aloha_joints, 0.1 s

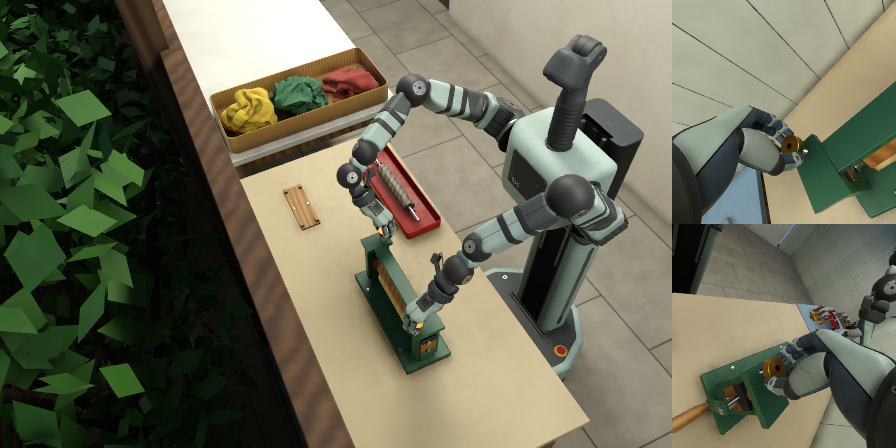R joints 124 21 39 76 14 -68 -114, 516 -98 225, -1 2 -100, -42 91 3, 23, tips 12 21 104, 18 57 105, 4 55 105, -11 51 102. L joints 147 9 13 107 19 -2 -2, 568 200 225, 2 1 -100, -100 -7 -2, 23, tips 14 -20 105, 18 -56 105, 3 -56 106, -11 -50 102. Torso joints 735. Base. Camera 914 783 1487, -18 -60 -78, -92 39 -9
[2.569, 0.165, 0.230, 1.871, 0.326, -0.035, -0.041, 0.29, 0.014, -0.020, 0.105, 0.018, -0.056, 0.105, 0.003, -0.056, 0.106, -0.011, -0.050, 0.102, 2.161, 0.363, 0.686, 1.331, 0.246, -1.182, -1.995, 0.29, 0.012, 0.021, 0.104, 0.018, 0.057, 0.105, 0.004, 0.055, 0.105, -0.011, 0.051, 0.102, 0.735, 0.000, 0.000, 0.000]

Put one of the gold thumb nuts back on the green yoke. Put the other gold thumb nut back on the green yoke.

[2.552, 0.157, 0.229, 1.869, 0.332, -0.024, -0.030, 0.10, 0.015, -0.037, 0.100, 0.018, -0.047, 0.102, 0.003, -0.050, 0.103, -0.011, -0.050, 0.102, 2.150, 0.363, 0.682, 1.335, 0.240, -1.169, -1.999, 0.10, 0.014, 0.036, 0.100, 0.017, 0.047, 0.102, 0.004, 0.051, 0.104, -0.011, 0.051, 0.102, 0.735, 0.000, 0.000, 0.000]
